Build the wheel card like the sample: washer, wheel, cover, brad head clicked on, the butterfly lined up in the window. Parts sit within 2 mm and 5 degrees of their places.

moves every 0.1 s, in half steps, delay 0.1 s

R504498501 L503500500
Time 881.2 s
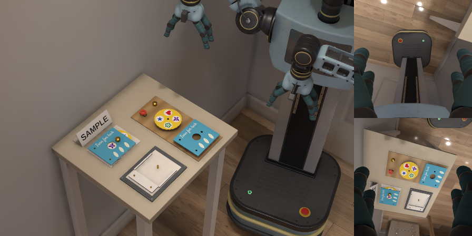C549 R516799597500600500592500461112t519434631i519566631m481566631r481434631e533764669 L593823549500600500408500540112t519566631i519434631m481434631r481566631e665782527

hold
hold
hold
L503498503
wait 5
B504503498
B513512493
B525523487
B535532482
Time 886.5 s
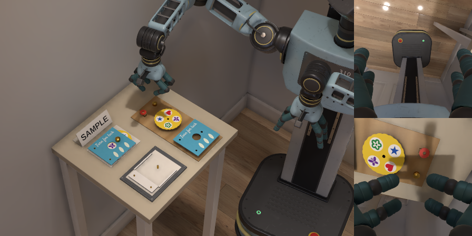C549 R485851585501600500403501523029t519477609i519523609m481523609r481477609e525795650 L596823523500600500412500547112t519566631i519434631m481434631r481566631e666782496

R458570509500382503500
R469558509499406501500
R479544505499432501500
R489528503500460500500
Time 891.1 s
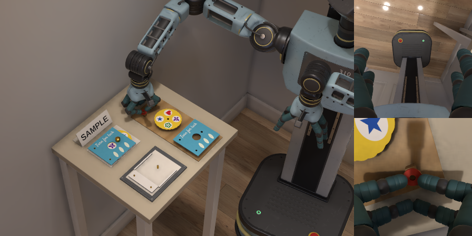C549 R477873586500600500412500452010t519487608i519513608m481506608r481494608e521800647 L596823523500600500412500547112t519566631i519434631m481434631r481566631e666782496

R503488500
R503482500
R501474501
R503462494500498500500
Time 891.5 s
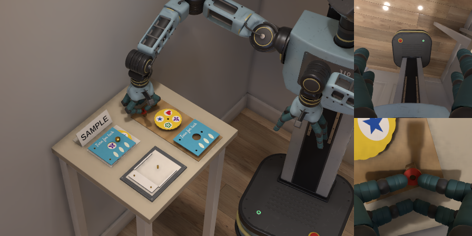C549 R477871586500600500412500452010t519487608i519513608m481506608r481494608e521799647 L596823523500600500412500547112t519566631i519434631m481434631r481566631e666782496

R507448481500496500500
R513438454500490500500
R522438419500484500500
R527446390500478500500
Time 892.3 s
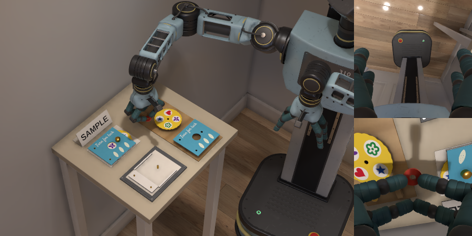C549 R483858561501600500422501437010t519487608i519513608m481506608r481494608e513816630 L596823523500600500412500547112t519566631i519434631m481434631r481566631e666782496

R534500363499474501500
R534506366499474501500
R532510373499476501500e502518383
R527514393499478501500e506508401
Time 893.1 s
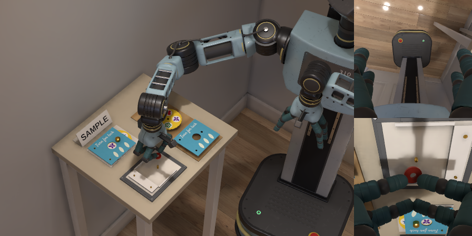C549 R490861530501600501437501422006t519488607i519510606m481506608r481494608e512824600 L596823523500600500412500547112t519566631i519434631m481434631r481566631e666782496

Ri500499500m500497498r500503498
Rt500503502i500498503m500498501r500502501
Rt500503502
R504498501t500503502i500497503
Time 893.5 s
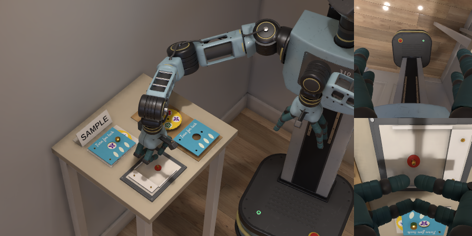C549 R490861529500600500438500422002t519490609i519508608m481507609r481494609e513825600 L596823523500600500412500547112t519566631i519434631m481434631r481566631e666782496

R506492508500504500500t500487500i500514501m500516499r500484499
R508480521500510500500t500479506i500524507m500524506r500476506e495488520
R514472546500526500500t500470517i500535521m500536520r500464520e490476548
R522468582499544501500t500468520i500531520m500532520r500468520e488472582
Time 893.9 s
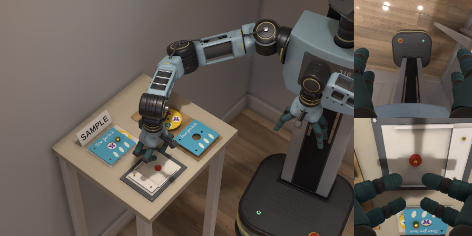C549 R490860532500600500434500425040t519472617i519527617m481527617r481473617e512823603 L596823523500600500412500547112t519566631i519434631m481434631r481566631e666782496

R528470610500560500500
R531478627500568500500i500515505m500515505r500485505
R533488634501572499500t500495502
R534496635501574499500
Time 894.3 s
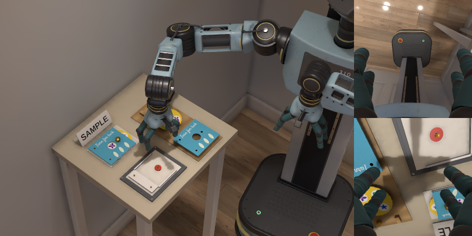C549 R494856549499600499413499451087t519448631i519552631m481552631r481449631e511818622 L596823524500600500412500547112t519566631i519434631m481434631r481566631e666782496

R536504631501572499500
R534512624501568499500
R529518605501558499500
R522524582501544499500
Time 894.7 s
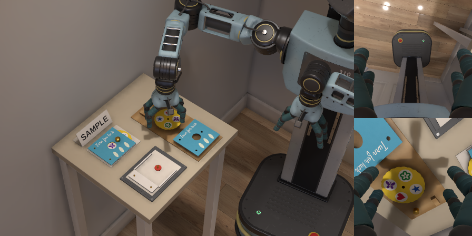C549 R499858568499600500401499485091t519447631i519554631m481553631r481447631e518806642 L596823524500600500412500547112t519566631i519434631m481434631r481566631e666782496

R515522553500530497500
hold
R505506513
hold
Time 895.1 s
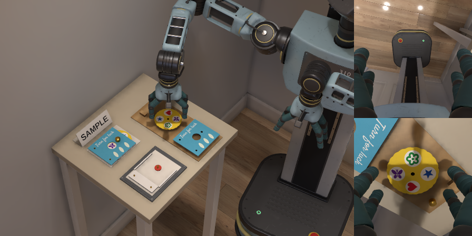C549 R501861575500600500400500498091t519447631i519554631m481553631r481447631e522801648 L596823523500600500412500547112t519566631i519434631m481434631r481566631e666782496

hold
hold
R503510500
R503522500
R503534500
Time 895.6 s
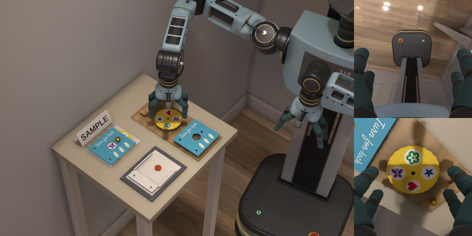C549 R501861575500600500400500498091t519447631i519554631m481553631r481447631e522801648 L596823523500600500412500547112t519566631i519434631m481434631r481566631e666782496

R504536501
R503530503
R501524501
R501518501
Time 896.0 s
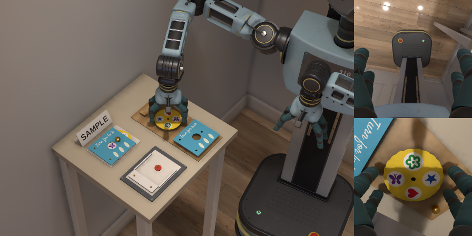C549 R501867575500600500400500498091t519447631i519554631m481553631r481447631e522801648 L596823523500600500412500547112t519566631i519434631m481434631r481566631e666782496

R503514500
R503510500
hold
hold
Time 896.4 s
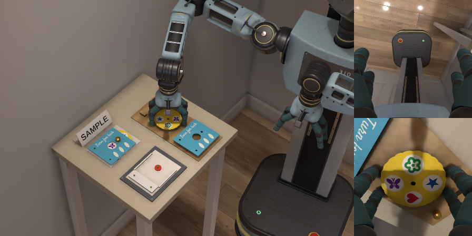C549 R501869575500600500400500498091t519447631i519554631m481553631r481447631e521801647 L596823523500600500412500547112t519566631i519434631m481434631r481566631e666782496

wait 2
Rt500504500i500495500m500495500r500505500
hold
Rt500504500m500495500r500505500
Rt500504500i500495500m500495500r500505500
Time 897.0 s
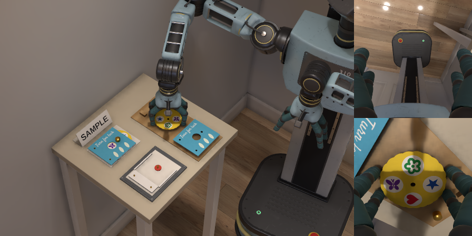C549 R501870575500600500400500498083t519451631i519549631m481549631r481451631e521802647 L596823523500600500412500547112t519566631i519434631m481434631r481566631e666782496

Rt500499500i500499500m500499500r500501500
Rt500503501i500494501m500494501r500506501
Rt500507501i500489501m500488501r500512501
Rt500507500
R501496501
hold
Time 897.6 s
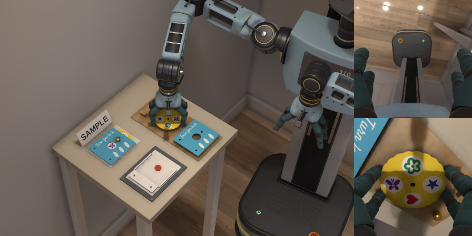C549 R501870575500600500400500498080t519452631i519548631m481548631r481452631e521801647 L596823523500600500412500547112t519566631i519434631m481434631r481566631e666782496

R501492501
R503488500
R503480500
R504474501
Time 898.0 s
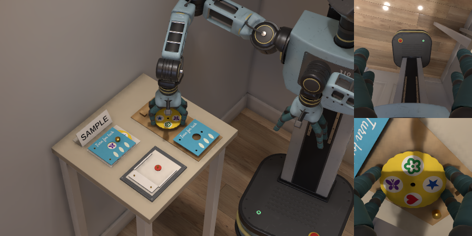C549 R501868575500600500400500498080t519452631i519548631m481548631r481452631e521801648 L596823523500600500412500547112t519566631i519434631m481434631r481566631e666782496

R503470497501508501500
R501470487500520500500
R499470466500546500500
R494472442499578501500
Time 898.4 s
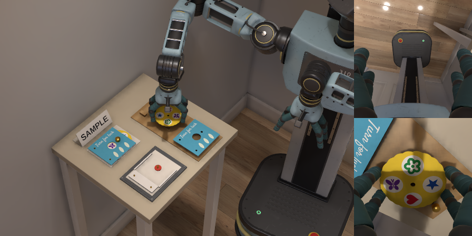C549 R500864573500600500400500507080t519452631i519548631m481548631r481452631e521802647 L596823523500600500412500547112t519566631i519434631m481434631r481566631e666782496

R491474422499604501500
R489480410499620501500
R489486404497628500500
R489490404496630502500
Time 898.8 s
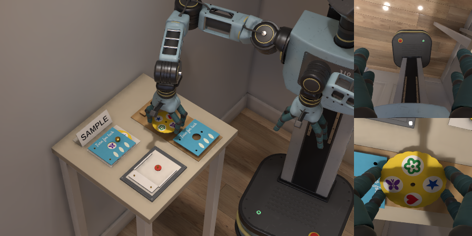C549 R498860560500600500421500561080t519452631i519548631m481548631r481452631e514812635 L596823523500600500412500547112t519566631i519434631m481434631r481566631e666782496

R489494404496632502500
R491498403496632502500
R491502403497632500500
R491504403497632500500
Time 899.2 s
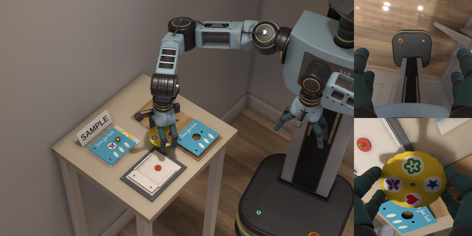C549 R496860545499600498479501598080t519452631i519548631m481548631r481452631e511822619 L596823523500600500412500547112t519566631i519434631m481434631r481566631e666782496

R491508405497628500500
R491510411496620502500
R493514424496602502500
R494516442496578502500
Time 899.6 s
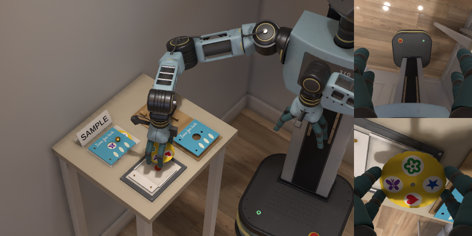C549 R494862531499600498543502590080t519452631i519548631m481548631r481452631e512826604 L596823523500600500412500547112t519566631i519434631m481434631r481566631e666782496

R496512463499552501500
R500508480499528501500
hold
hold
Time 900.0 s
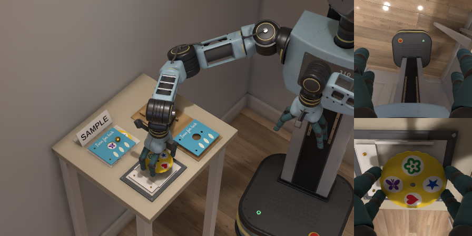C549 R494864526498600498562503578080t519452631i519548631m481548631r481452631e513828599 L596823523500600500412500547112t519566631i519434631m481434631r481566631e666782496

hold
hold
R501506501
R500514503
R500520503
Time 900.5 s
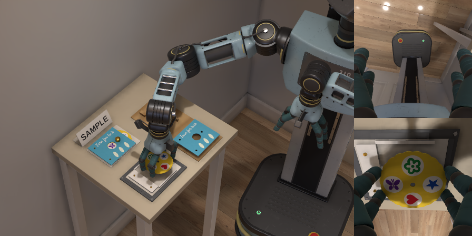C549 R494865526498600497563503578080t519452631i519548631m481548631r481452631e513828599 L596823523500600500412500547112t519566631i519434631m481434631r481566631e666782496

R502522504
R503518503
R503514500
R503510500
